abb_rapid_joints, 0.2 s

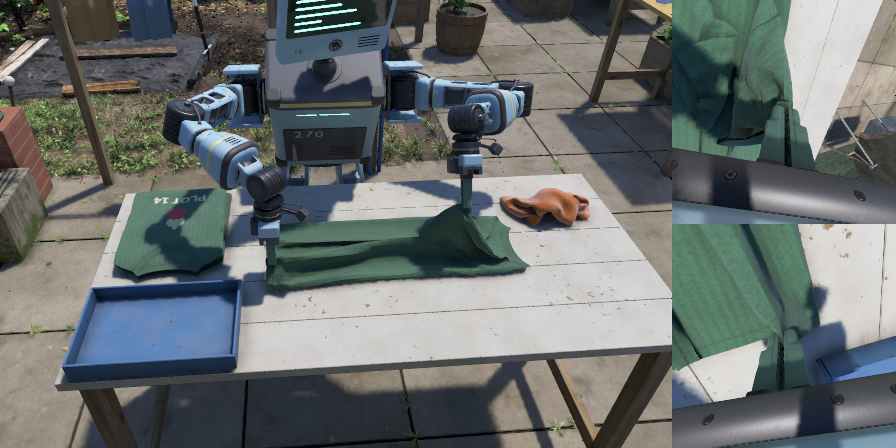R joints 140 26 -111 80 -80 74 -39, 632 -158 869, 15 0 -99, 99 1 15, 4. L joints 140 64 -91 111 79 -80 -42, 575 333 976, 51 0 -86, 86 0 51, 2. Torso joints 310. Base. Camera 1661 -64 1798, -78 5 -63, 6 100 0
T_ROB_R: MoveAbsJ [139.7,25.6,-110.8,79.7,-79.8,74.4,-39.2], vmax, fine, tool0;
T_ROB_R: g_MoveTo 3.6;
T_ROB_L: MoveAbsJ [139.8,64.1,-90.6,111.2,79.0,-79.6,-41.8], vmax, fine, tool0;
T_ROB_L: g_MoveTo 2.5;
Set_torso [310.0];
Set_base [0.0,0.0,0.0];

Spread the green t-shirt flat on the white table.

T_ROB_R: MoveAbsJ [139.8,24.9,-110.5,77.6,-80.4,74.1,-40.2], vmax, fine, tool0;
T_ROB_R: g_MoveTo 0.0;
T_ROB_L: MoveAbsJ [139.5,60.7,-89.5,104.9,78.7,-78.8,-44.7], vmax, fine, tool0;
T_ROB_L: g_MoveTo 1.2;
Set_base [0.0,-0.1,0.0];
